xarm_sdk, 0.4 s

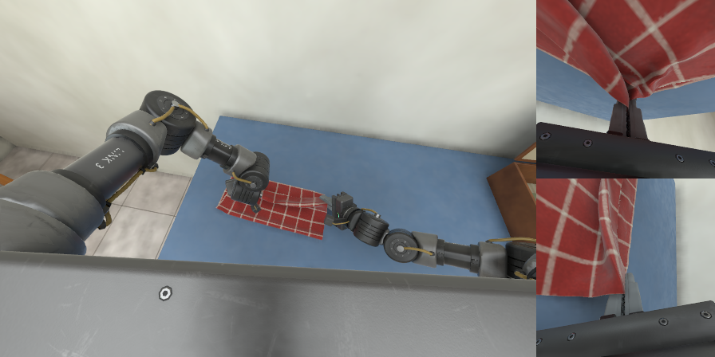R 450 -180 41, 68 44 -59, 58 17 80, 2. L 513 123 46, 60 21 -77, -33 94 0, 2. Base. Head 3 60. Camera 117 3 754, 50 3 -87, 5 -100 0
right.set_servo_cartesian([450.2, -180.1, 41.4, 126.4, -7.8, 117.1])
right.set_gripper_position(14)
left.set_servo_cartesian([513.5, 123.5, 45.7, 179.9, 39.5, -160.6])
left.set_gripper_position(15)
base.move(0.0, 0.0, 0.0)
head.move(2.9, 60.1)

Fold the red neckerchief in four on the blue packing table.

right.set_servo_cartesian([428.5, -174.6, 67.1, 126.0, -7.6, 117.1])
right.set_gripper_position(25)
left.set_servo_cartesian([491.9, 132.4, 74.9, 179.7, 36.8, -160.3])
left.set_gripper_position(0)
base.move(0.1, 0.0, 0.0)
